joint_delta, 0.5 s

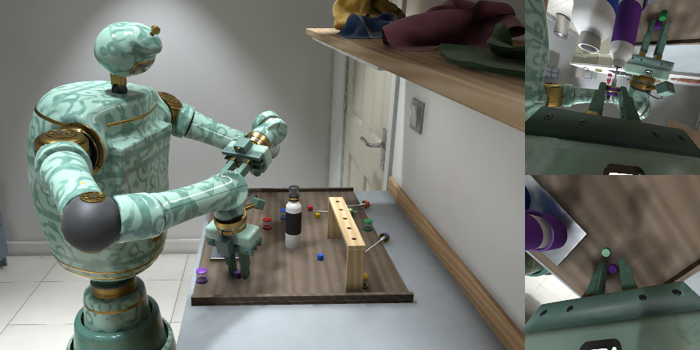R joints 92 52 -93 119 -121 87 -33, 435 -175 24, 6 20 -98, 96 -26 0, 23. L joints 70 22 -55 110 127 -76 -14, 377 -80 194, -30 -85 -42, 94 -34 1, 24. Torso joints 302. Base. Camera 715 -1080 570, -23 92 -32, 97 24 0

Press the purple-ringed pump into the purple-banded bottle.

L473504494500483505478476 B500500500
